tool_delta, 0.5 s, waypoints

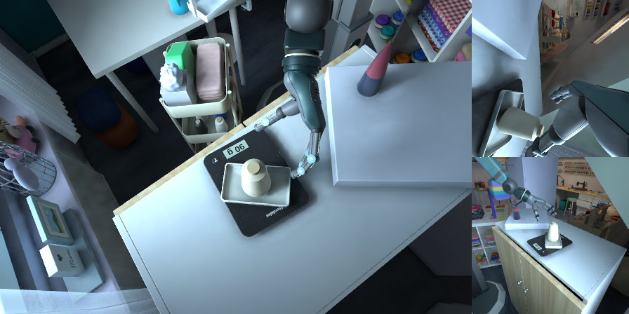R 20 498 222, -62 64 -45, 58 -1 -82, 96, tips 15 -12 123, 21 105 124, 4 106 125. Camera 1760, -11 92 38, 99 12 0

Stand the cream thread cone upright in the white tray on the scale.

R489502452497500498500t500500500i500499501m500500500
